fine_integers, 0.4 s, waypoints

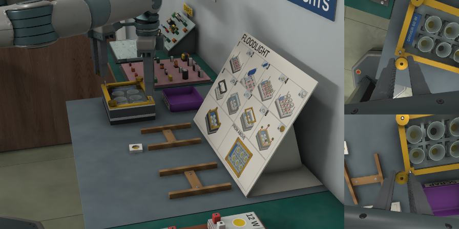R 668 94 107, 0 0 -100, -21 98 0, 24. L 472 194 110, 0 0 -100, 83 -56 0, 24. Base. Camera 1112 -1188 657, -26 87 -42, 96 27 -2
66824,9374,10682,-3379,31204,-64,2423,47234,19367,11048,27753,14662,21,2399,0,0,0

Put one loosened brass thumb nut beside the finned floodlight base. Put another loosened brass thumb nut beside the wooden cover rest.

69565,1255,8484,10705,29536,-74,21,46005,16166,10564,31422,-115,31,0,16,-16,0
